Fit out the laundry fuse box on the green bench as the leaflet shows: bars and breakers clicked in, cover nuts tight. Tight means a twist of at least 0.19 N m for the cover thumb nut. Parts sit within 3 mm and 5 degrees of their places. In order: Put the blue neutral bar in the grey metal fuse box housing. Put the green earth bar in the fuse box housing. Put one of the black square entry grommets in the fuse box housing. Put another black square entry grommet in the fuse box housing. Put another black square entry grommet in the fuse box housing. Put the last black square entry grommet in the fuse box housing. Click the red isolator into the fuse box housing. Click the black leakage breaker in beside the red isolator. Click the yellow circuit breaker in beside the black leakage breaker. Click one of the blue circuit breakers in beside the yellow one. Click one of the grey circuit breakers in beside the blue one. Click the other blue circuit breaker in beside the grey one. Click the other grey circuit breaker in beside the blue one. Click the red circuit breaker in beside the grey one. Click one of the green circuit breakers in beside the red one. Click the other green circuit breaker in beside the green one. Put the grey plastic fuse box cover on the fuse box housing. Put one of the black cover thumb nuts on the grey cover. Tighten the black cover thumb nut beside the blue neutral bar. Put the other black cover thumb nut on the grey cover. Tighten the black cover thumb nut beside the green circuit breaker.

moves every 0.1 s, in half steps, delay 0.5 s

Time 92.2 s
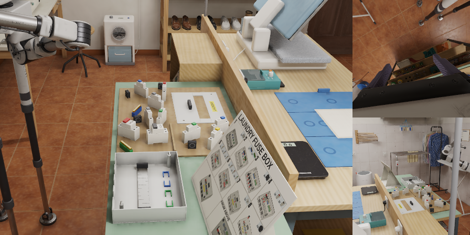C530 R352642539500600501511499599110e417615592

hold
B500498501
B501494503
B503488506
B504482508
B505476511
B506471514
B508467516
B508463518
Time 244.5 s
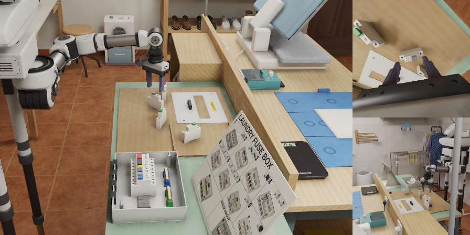C530 R483694646500600500420500560058e394646637

R500504500
hold
hold
R500500500500500500460
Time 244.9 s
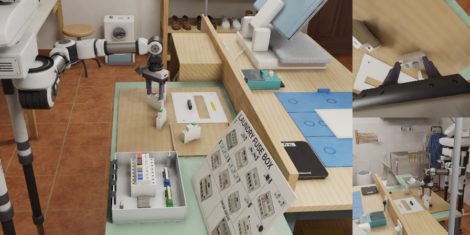C530 R483703646500600500420500560058e393650637

R500500500500500500460
R500500500500500500460
hold
R500500500500500500460
R500500500500500500490
R500500500500500500490
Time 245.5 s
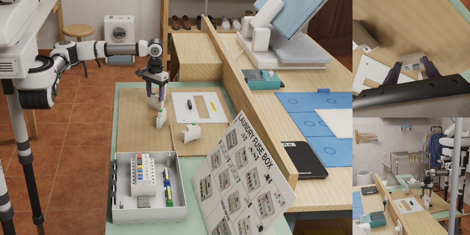C530 R483704646500600500420500560057e393650637

R500500500500500500490
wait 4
R500486500
R500468500
R500434500
R500406498
R499392488
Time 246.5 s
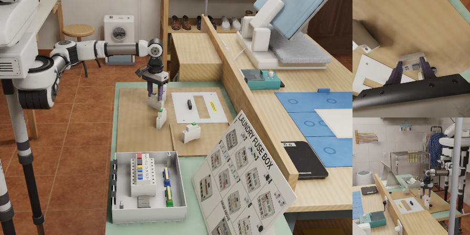C530 R483704646500600500420500560044e393650637

R499400472500498500500e505430491
R500432438498496500500e497436490
R499464406498496500500e495460492
R497490382500492500500e502482496
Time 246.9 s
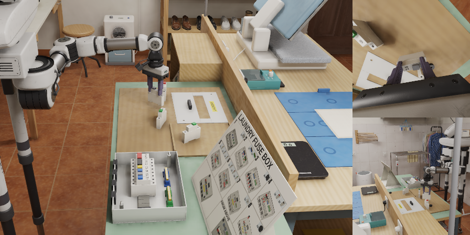C530 R483692646500600500420500560044e394643637

R498498370500488500500
R499500361498486500500
R499500359498482500500
R497502362498478500500
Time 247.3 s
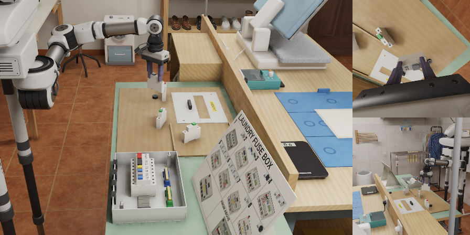C530 R483676634500600500419500559044e394632635

R497502362498474500500
R499502361498472500500e561482486
R499502361498470500500e573488483
R499500361498470498500
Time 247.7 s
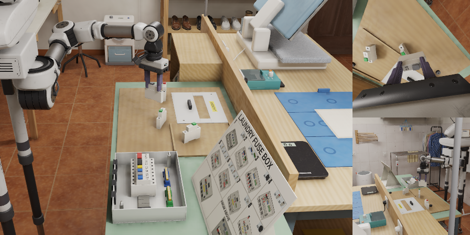C530 R483676606500600501413500550044e398628634

R499500361498470498500
R499500359498470500500e592472457
R499500359498470500500e604484448
R499500361498472500500e613510443
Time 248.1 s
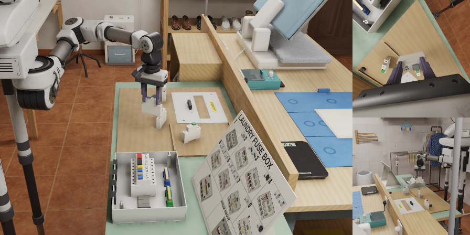C530 R482676578500600500405499532044e410624631

R497500362498476498500e610504430
R497500362498480498500e605496418
R499500361500484500500e604504410
R499500363498486500500e597506399
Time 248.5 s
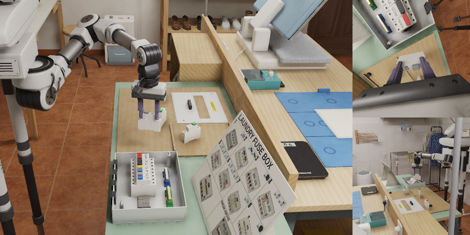C530 R482676549500600500401500511044e429619622

R498508372498490500500
R498528394498494498500
R499552422
R502578456
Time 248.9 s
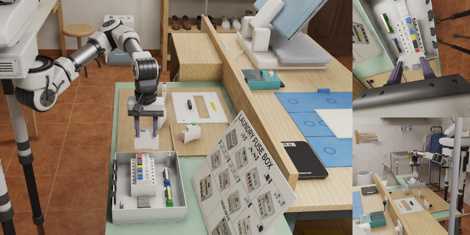C530 R481676520500600501400500495044e452619605

R503594484
R502586498
R500566500500498500500
R500536500
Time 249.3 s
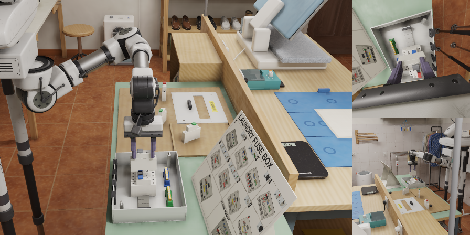C530 R481682498500600500400500490044e466620587

R500514500500500500500
hold
hold
hold
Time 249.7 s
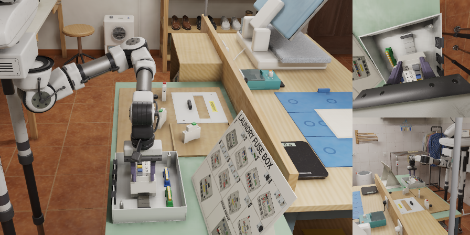C530 R481699496500600500401500490044e469627584

hold
hold
R501502506
R501504510
R501508508
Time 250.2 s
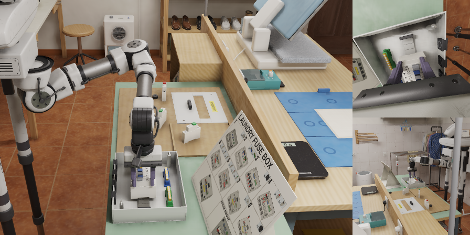C530 R481701495500600500401500490044e470628584

R500508502
R500510502
R500512502
R500516502
R500518502
R500524502
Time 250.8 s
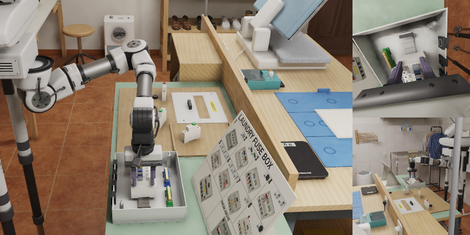C530 R481702497500600500401500490044e469629585

R500530502
R500530502
R500528502
R500520502
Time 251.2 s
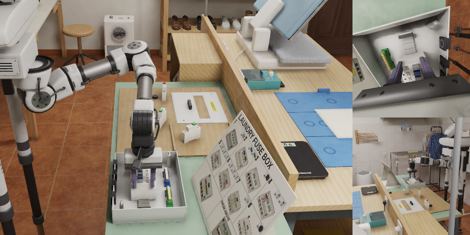C530 R481704497500600500401500490044e470630585

R500510502
R498500502
R498494502
R498492502
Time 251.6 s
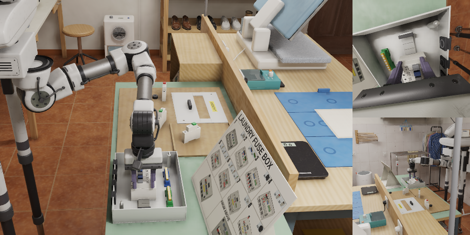C530 R481704497500600500401500490044e470630585

hold
hold
R498492502500500500511
hold
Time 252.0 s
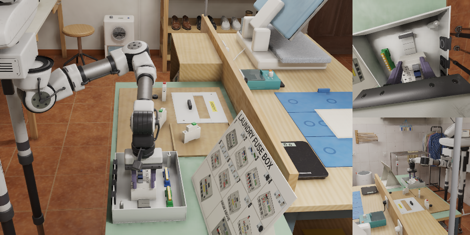C530 R481704497500600500401500490044e470630585

hold
hold
hold
hold
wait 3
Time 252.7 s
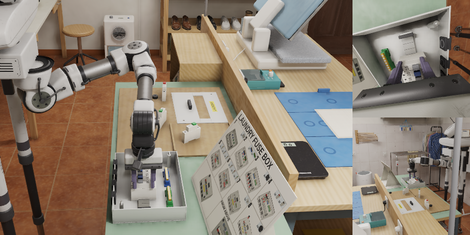C530 R481703497500600500401500490055e469629585

R500486500
R500466502500498500500
R501432510500490500500
R500410524500478500503
R503416550500456500500e458458548
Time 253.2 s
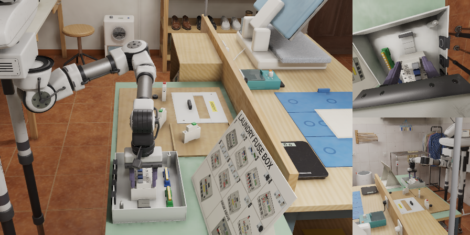C530 R481703497500600500401500490055e469629585

R503440576500436500500e454492569
R507470598500422500500e445510583
R508492610500418500500
R507502616500416500500
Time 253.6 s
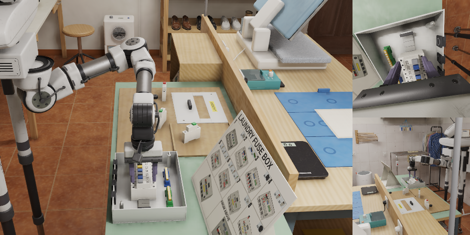C530 R481693498500600500401500485055e466623588

R505500616500416500500
R507500618500416502500
R507500618500416502500e415508562
R507500616500416500500e419526560
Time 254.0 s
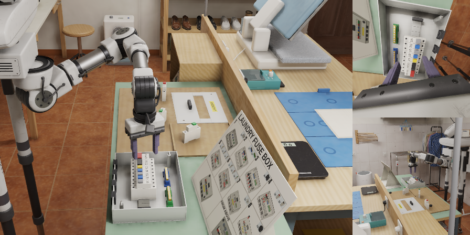C530 R482682515500600500419500442058e454621604

R507500616500416500500e418516550
R509500616502416500500e419498538
R507500616502416500500
R507500616500416500500
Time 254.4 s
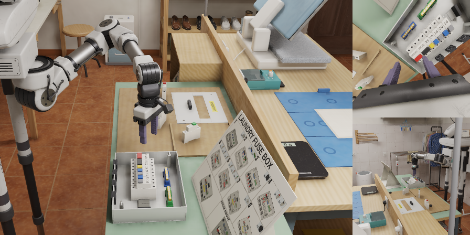C530 R484682539500600500467500405058e436620619

R507500618500416500500
R507500616500418500500
R507500616502418500500
R507500616502416500500e461502508
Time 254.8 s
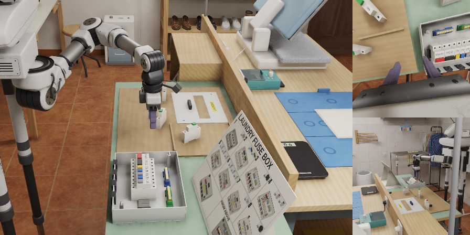C530 R485682564500600500528500404058e419622627

R509498616500416500500e467528515
R507500616500416500500e473524513
R507500616502416500500
R507498616502416500500
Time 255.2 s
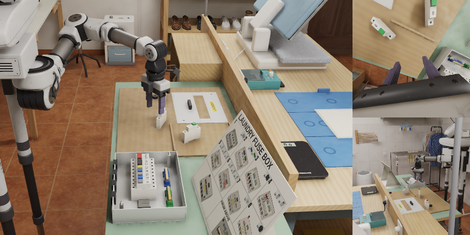C530 R487682588500600499578500437058e405619630

R509498616500418498500
R509500618500418498500
R507500616502416500500
R507498616502416500500
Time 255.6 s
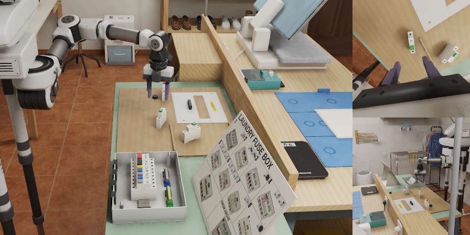C530 R488683612499600499600500494058e400623632

R509498616502416498500
R509498614500416498500
R508502608500418500500
R506512590502428500500
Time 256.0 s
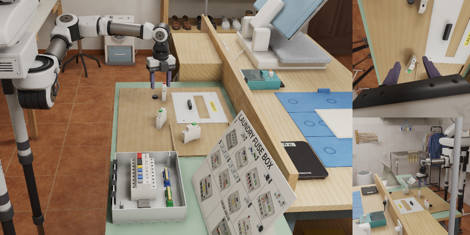C530 R490682637500600499585501552058e400622632

R506526570502440500500
R506542544502462498500
R504550520502480500500
R503538506
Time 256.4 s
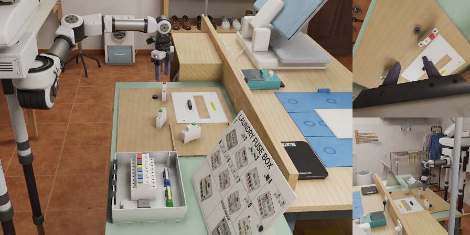C530 R491682661500600499540501592058e407623631

R502516500
hold
hold
R500500500
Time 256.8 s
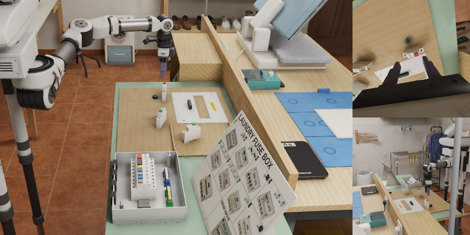C530 R491689674500600500503500600058e412628632

hold
hold
R498516502
R498534502
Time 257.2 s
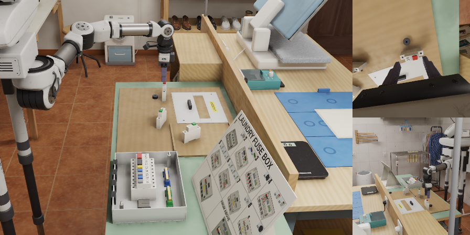C530 R492692674500600500502500600058e412629632

R498548502
R500548500
R498538500
R500526500
R500512500
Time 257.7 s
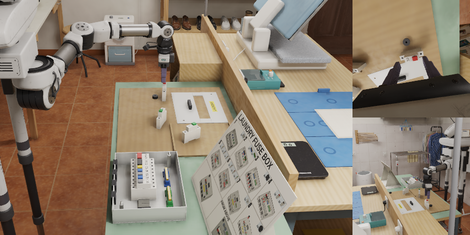C530 R491694674500600500502500600058e412629632

R500506500
hold
hold
hold
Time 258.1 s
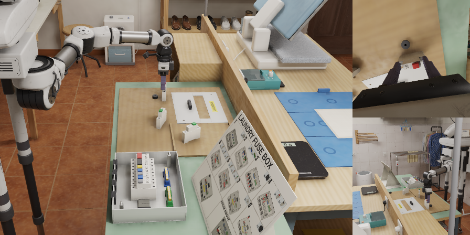C530 R491704674500600500502500600058e411634633

R502500500500500500460
R502500500500500500460
R500500500500500500460
hold
R500500500500500500460
R500500500500500500490
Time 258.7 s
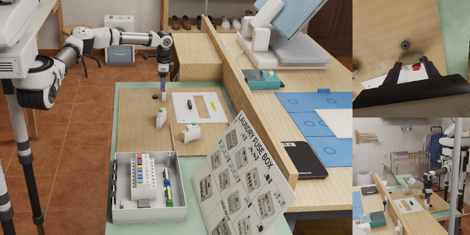C530 R491704674500600500502500600058e411635633

R500500500500500500490
R500500500500500500490
hold
hold
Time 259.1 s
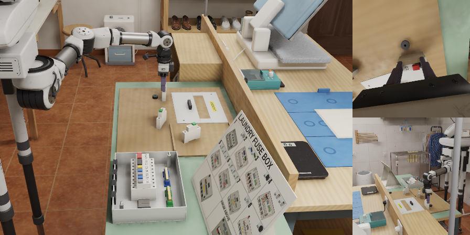C530 R491704674500600500502500600044e411635633

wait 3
R500484500
R500462500
R500426500
R500400498
R499390490500506500500
R498400478500518500500
R498436454500540500500
R497470428500560500500
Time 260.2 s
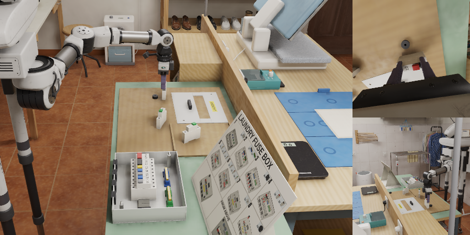C530 R491699674500600500502500600044e411631632

R493492402498574502500
R493498386498582502500
R493502376498586502500e464498503
R493502376500586500500e473520511
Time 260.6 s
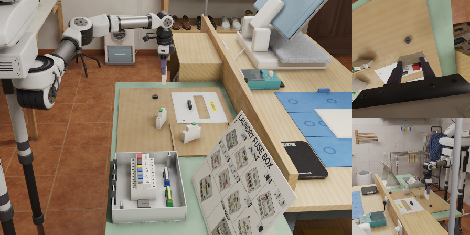C530 R491678671500600501511499599044e409621630

R493502376500586500500e481524510
R495500378498586500500
R495502376498588502500
R495502376500588502500
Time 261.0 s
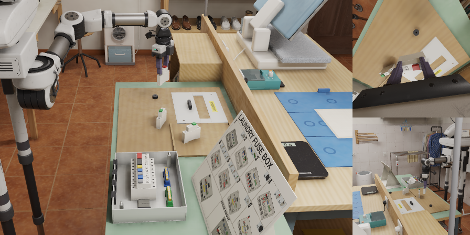C530 R490676650500600500561500579044e401618630

R493502376500586502500
R493500376498586500500
R495500376498586500500
R495502378500586500500
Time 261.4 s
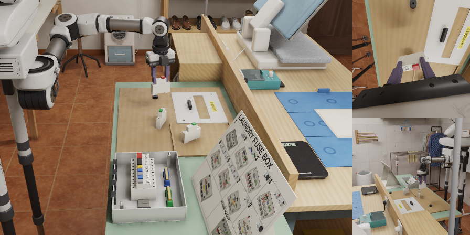C530 R489676625500600500596500529044e399621632

R495500376500586502500e562514492
R493500376500586502500
R493500378498586500500
R493502378498586500500
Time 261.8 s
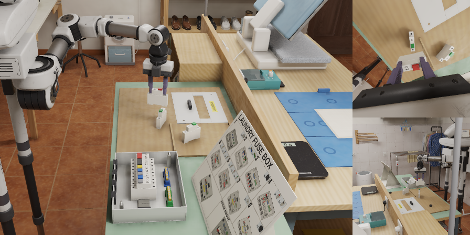C530 R487676599500600500594500467044e404622631

R495500378500586500500e581492464
R495500378500584502500
R493498378500584502500
R493500376498586500500
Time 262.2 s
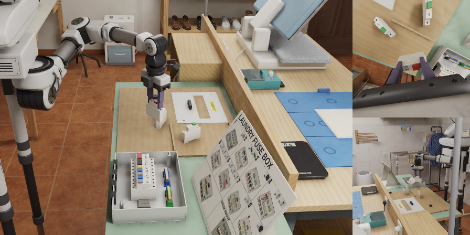C530 R486676573500600501557501418044e418625629

R495500378498586500500
R495500378500586500500
R493498378500586500500
R493498378500586500500
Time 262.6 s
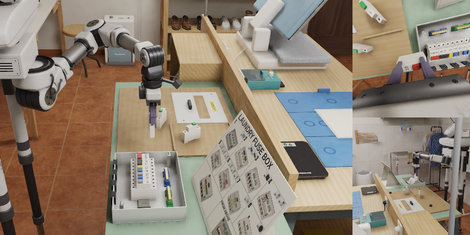C530 R485676548500600501498501400044e436624620

R493500382498584500500
R494504388498582500500
R495524408498570500500
R498548432500556498500
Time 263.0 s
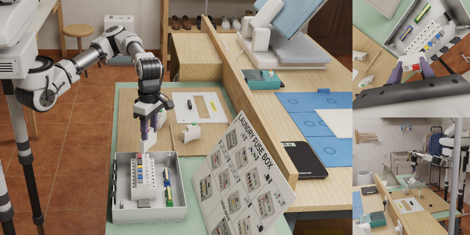C530 R483676522500600501439500421044e455625604

R498576462500534498500e525550472
R501594484500514500500
R502590498
R500570500
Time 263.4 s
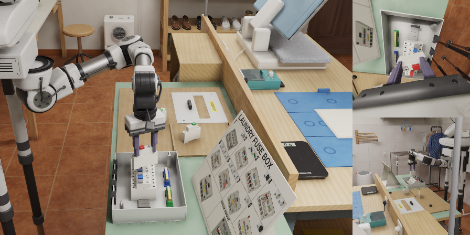C530 R482677498499600500405500469044e469628585

R500540502
R500514502
hold
hold
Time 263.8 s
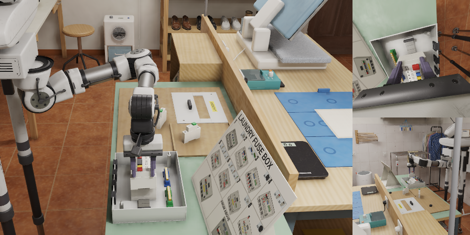C530 R482694491500600501401500490044e473638581

R500500500
hold
hold
hold
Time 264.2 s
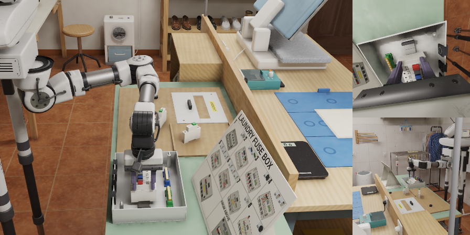C530 R482701491500600500401500490044e473641581

R500502504
R499506506
R499508506
R500510504
R500510502
R500512500
R500514500
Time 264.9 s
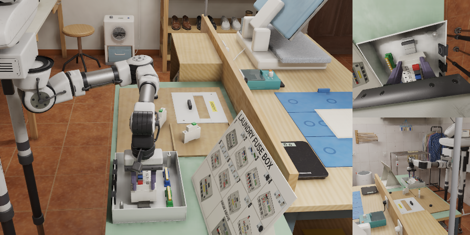C530 R482702492500600500401500489044e473641582

R500516500
R500524500
R500530500
R500530502
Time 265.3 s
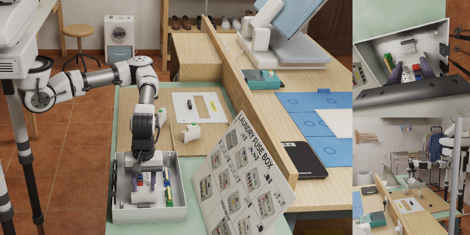C530 R482704492500600500401500490044e473642582

hold
R500520502
R500510502
R498500500
